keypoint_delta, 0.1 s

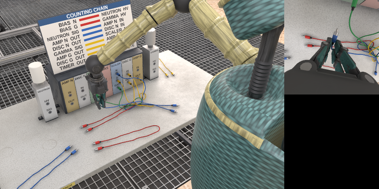R -231 859 1112, -2 100 5, 89 -1 46, 12. Camera 961, -2 59 81, 100 3 0

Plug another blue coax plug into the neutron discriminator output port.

R465519516501500501489501501
